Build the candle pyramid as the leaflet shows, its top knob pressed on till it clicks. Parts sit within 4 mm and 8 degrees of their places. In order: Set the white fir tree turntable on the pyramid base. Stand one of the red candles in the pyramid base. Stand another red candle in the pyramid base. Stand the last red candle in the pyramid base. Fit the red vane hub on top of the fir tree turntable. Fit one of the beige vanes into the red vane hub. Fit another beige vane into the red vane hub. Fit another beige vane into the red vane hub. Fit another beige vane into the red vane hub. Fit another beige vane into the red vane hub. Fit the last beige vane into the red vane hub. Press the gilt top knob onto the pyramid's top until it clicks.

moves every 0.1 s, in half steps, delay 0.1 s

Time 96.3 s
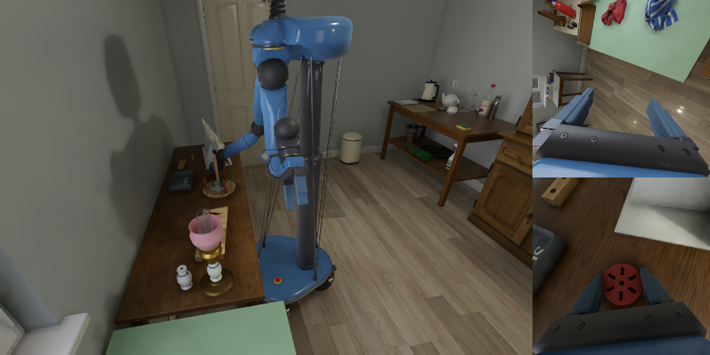C530 R394730659458578546574500567064e482637618 L515618398508573433477567570094e505636490

R502466504502502500500
R506444510502506500500
R510422518500510500500
R518410528498516500500
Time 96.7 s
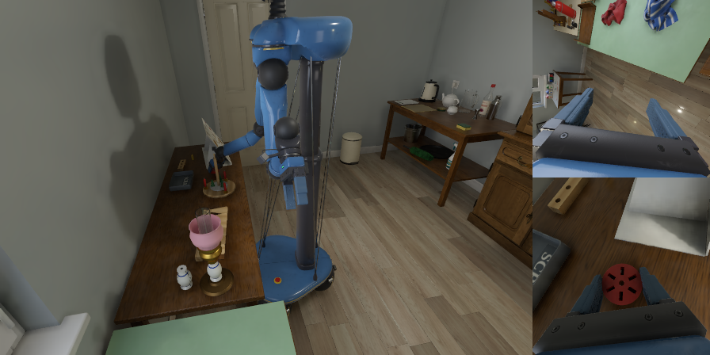C530 R395723660459578547575500566064e487637617 L515618398508573433477567570094e505636490

R524406532500520500500
R526404534500522498500
R528404534500522498500
R528404534502524500500
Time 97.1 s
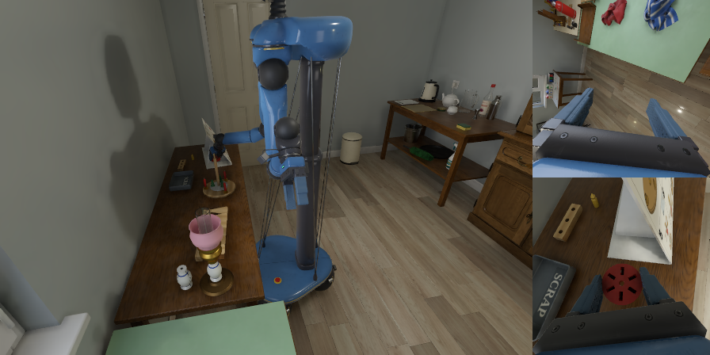C530 R400702666466579552584500555064e495637615 L516618398508573433477567570094e505636490

R526406534502524500500
R520406538502524500500
R514406546502526502500
R500410554502526502500
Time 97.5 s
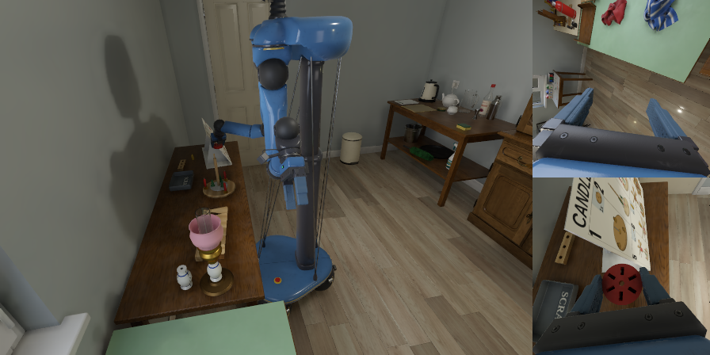C530 R405681674475578557592500540064e496637615 L515618398508573433477567570094e505636490

R486416560502522502500
R474428562502520500500
R470440560502516500500
R476454546502512500500
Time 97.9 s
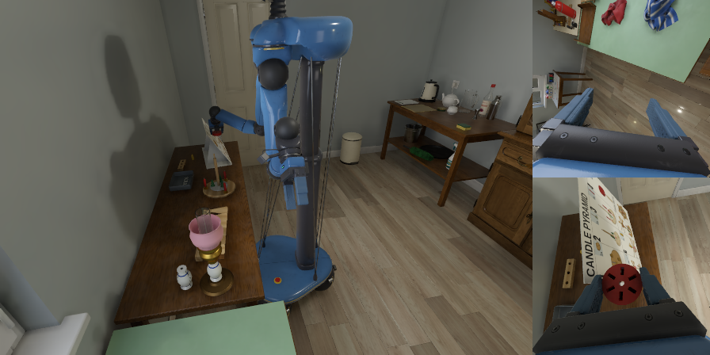C530 R403663686484577561597501523064e484637620 L515618398507573433477567570094e505636490

R486468530
R494482514500504502500
R500492504500502502500
hold
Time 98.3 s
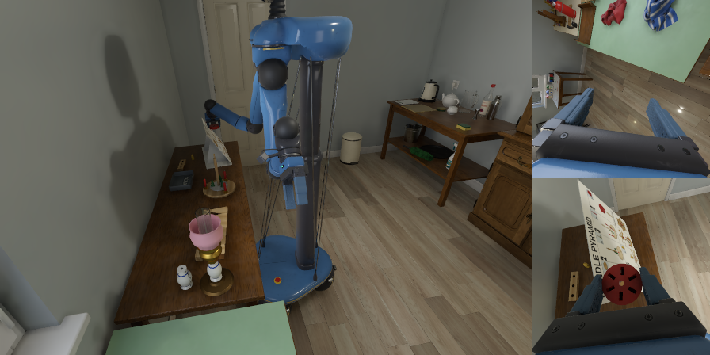C530 R400656694488577562598502517064e476635624 L515618399508573433477567570094e505636490

hold
hold
hold
R498502500
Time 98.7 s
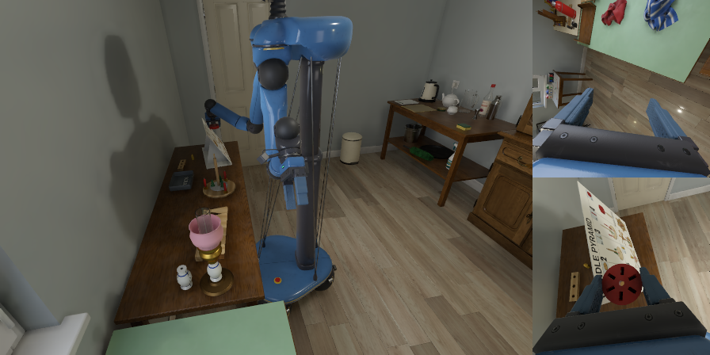C530 R400656694488577563598502517064e476635624 L515618398508573433477567570094e505636490

hold
hold
hold
B500501500
B498505502
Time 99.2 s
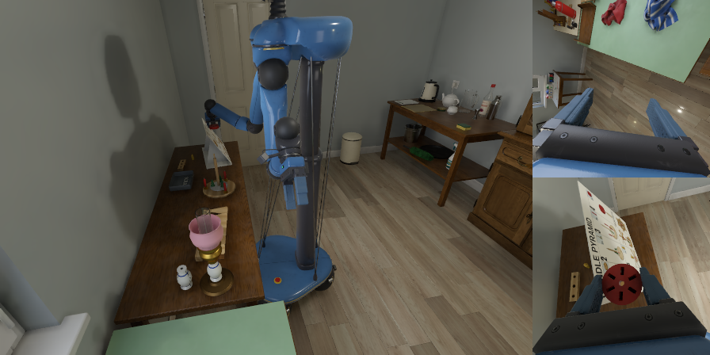C530 R400656694488577563598502517064e476635624 L515618398508573433477567570094e505636490

B496512505
B494518509
R504494492 B493524511
B491529513
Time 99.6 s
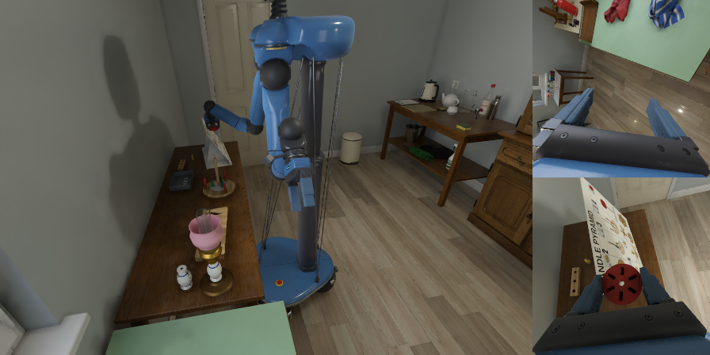C530 R399657687487577562598502519064e477635619 L521618394509573432475567570094e508636485

B489534515
B487538517
B487541519
B486543520
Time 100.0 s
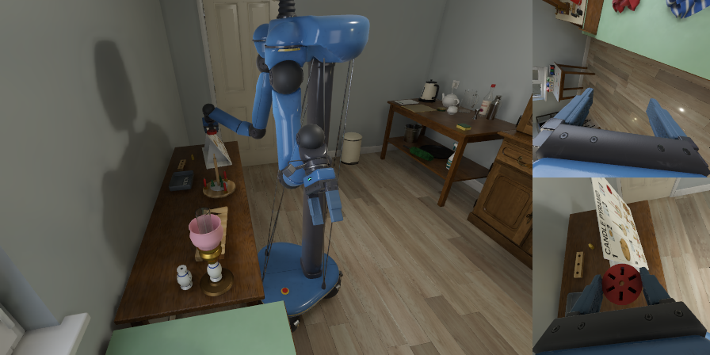C530 R400656665484577562597502524064e480635603 L535618378512573433472567569094e518636471

B485545521
B484547521
L502500498 B484547522
B485547522
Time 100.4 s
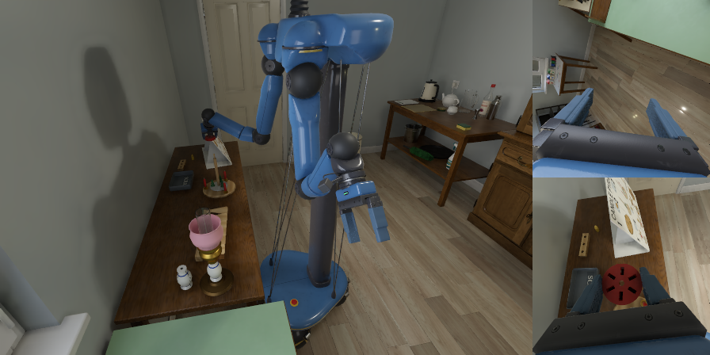C530 R402656637480577560595502530064e486635581 L556618360516573434468567567094e532636452

B485546521
B486544520
B486541519
B488538517
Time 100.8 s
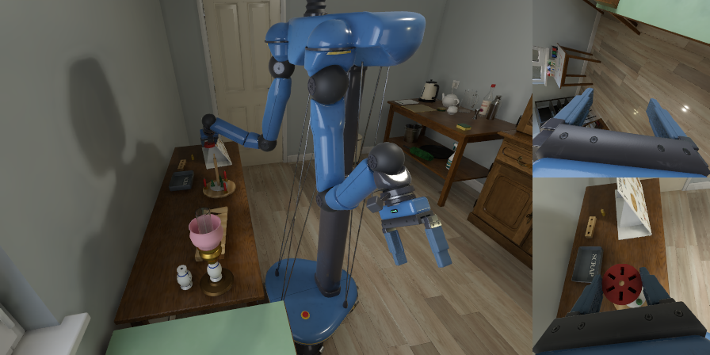C530 R406656610476577559593502536064e494635560 L578618343521574435463567565094e548636433

B489534515
B491529514
B492524512
B494518509
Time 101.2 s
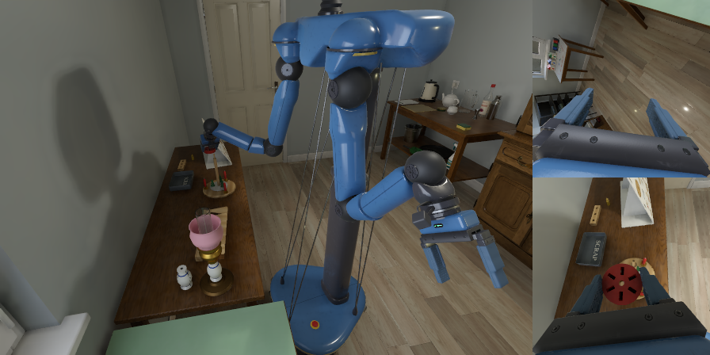C530 R411656591473577558591502540064e500635544 L594618332523574437460567563094e560635420

B496512505
B498507503
hold
hold
